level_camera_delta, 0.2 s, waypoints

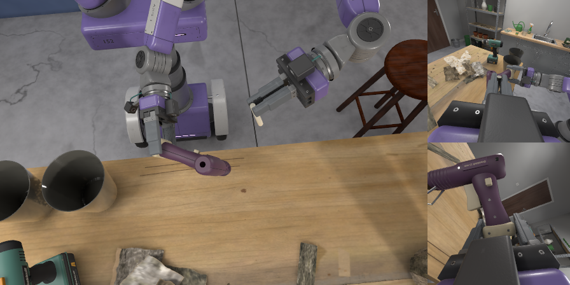R -135 650 238, 14 18 -97, -30 -93 -22, 63. L 66 499 271, -85 27 -45, -45 5 89, 10. Camera 864, -3 93 37, 100 3 0

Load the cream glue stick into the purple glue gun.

R503488503489490512490 L478492492496498512491
